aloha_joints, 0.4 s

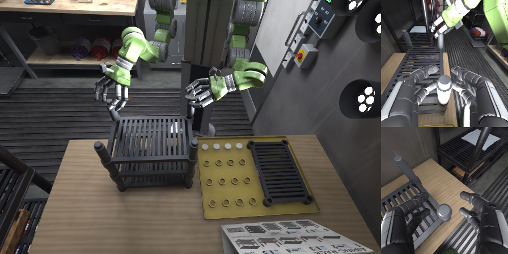R joints -4 -15 76 72 126 111 -107, 615 -242 390, 65 -27 -71, -38 -92 0, 61, tips 18 -39 146, 18 38 147, -18 39 146, -18 -39 146. L joints 12 -30 95 54 109 -125 72, 500 59 415, 23 -86 -46, -96 -26 1, 24, tips 18 20 147, 18 -20 146, -18 -21 147, -18 21 147. Torso joints 831. Base. Camera 1058 175 947, -61 -11 -79, -26 96 7
[0.211, -0.522, 1.663, 0.936, 1.896, -2.187, 1.256, 0.19, 0.018, 0.020, 0.147, 0.018, -0.020, 0.146, -0.018, -0.021, 0.147, -0.018, 0.021, 0.147, -0.062, -0.253, 1.320, 1.263, 2.196, 1.946, -1.876, 0.48, 0.018, -0.039, 0.146, 0.018, 0.038, 0.147, -0.018, 0.039, 0.146, -0.018, -0.039, 0.146, 0.831, 0.000, 0.000, 0.000]

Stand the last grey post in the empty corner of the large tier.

[0.202, -0.509, 1.593, 0.972, 1.872, -2.161, 1.224, 0.22, 0.018, 0.022, 0.147, 0.018, -0.022, 0.146, -0.018, -0.007, 0.142, -0.018, 0.006, 0.142, -0.062, -0.267, 1.360, 1.232, 2.199, 1.939, -1.871, 0.49, 0.018, -0.039, 0.146, 0.018, 0.039, 0.147, -0.018, 0.039, 0.147, -0.018, -0.039, 0.146, 0.827, 0.000, 0.000, 0.000]
